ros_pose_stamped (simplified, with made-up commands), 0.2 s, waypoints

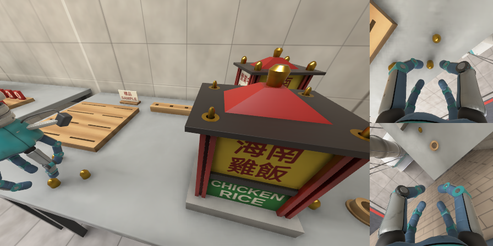R 271 -396 321, 0 0 -100, 8 -100 0, 37, tips 0 -25 123, 25 0 124, 0 25 123, -25 0 123. L 238 376 60, -1 -2 -100, 6 -100 2, 46, tips 0 30 123, 29 0 123, 0 -30 123, -30 0 123. Base. Head 15 35. Camera 162 23 308, 79 21 -57, 26 -97 0
right_pose: {position: {x: 0.2710, y: -0.3965, z: 0.3211}, orientation: {x: -0.999, y: -0.042, z: -0.001, w: 0.001}}
right_gripper: {position: 0.0366}
right_thumb: {thumb_x: 0.0000, thumb_y: -0.0250, thumb_z: 0.1234}
right_index: {index_x: 0.0254, index_y: 0.0000, index_z: 0.1235}
right_middle: {middle_x: 0.0000, middle_y: 0.0250, middle_z: 0.1234}
right_ring: {ring_x: -0.0249, ring_y: 0.0000, ring_z: 0.1231}
left_pose: {position: {x: 0.2378, y: 0.3765, z: 0.0605}, orientation: {x: 1.000, y: 0.028, z: -0.003, w: 0.009}}
left_gripper: {position: 0.0461}
left_thumb: {thumb_x: 0.0000, thumb_y: 0.0298, thumb_z: 0.1233}
left_index: {index_x: 0.0294, index_y: 0.0000, index_z: 0.1233}
left_middle: {middle_x: 0.0000, middle_y: -0.0297, middle_z: 0.1234}
left_ring: {ring_x: -0.0297, ring_y: 0.0000, ring_z: 0.1232}
base: {forward: 0.0000, left: 0.0000, turn_left: 0.000}
head: {pan: 0.261, tilt: 0.612}

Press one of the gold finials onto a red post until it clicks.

right_pose: {position: {x: 0.2715, y: -0.3964, z: 0.3213}, orientation: {x: -0.999, y: -0.042, z: -0.001, w: 0.001}}
right_gripper: {position: 0.0368}
right_thumb: {thumb_x: 0.0000, thumb_y: -0.0255, thumb_z: 0.1233}
right_index: {index_x: 0.0260, index_y: 0.0000, index_z: 0.1235}
right_middle: {middle_x: 0.0000, middle_y: 0.0247, middle_z: 0.1233}
right_ring: {ring_x: -0.0246, ring_y: 0.0000, ring_z: 0.1231}
left_pose: {position: {x: 0.2380, y: 0.3798, z: 0.0341}, orientation: {x: 1.000, y: 0.028, z: -0.004, w: 0.009}}
left_gripper: {position: 0.0355}
left_thumb: {thumb_x: 0.0000, thumb_y: 0.0238, thumb_z: 0.1234}
left_index: {index_x: 0.0244, index_y: 0.0000, index_z: 0.1233}
left_middle: {middle_x: 0.0000, middle_y: -0.0247, middle_z: 0.1234}
left_ring: {ring_x: -0.0252, ring_y: 0.0000, ring_z: 0.1233}
base: {forward: 0.0005, left: 0.0000, turn_left: -0.001}
head: {pan: 0.260, tilt: 0.612}
